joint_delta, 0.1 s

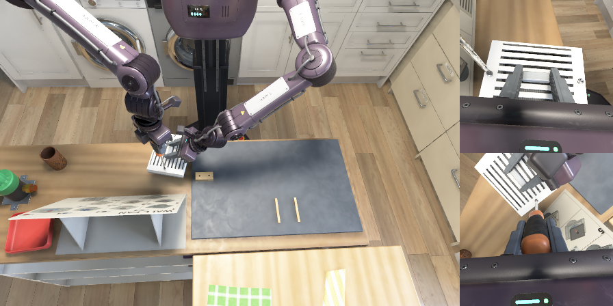R joints 120 33 -131 108 -60 16 -154, 464 -171 242, 1 -1 -100, 72 70 0, 29. L joints 77 12 -122 84 -10 16 -117, 400 -156 103, -16 -75 -64, -98 21 0, 39. Torso joints 897. Base. Camera 916 -11 1000, -48 6 -87, 6 100 4

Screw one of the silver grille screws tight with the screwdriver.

R456525555487454481728471 L497500499498500500499490 T499 B500500500
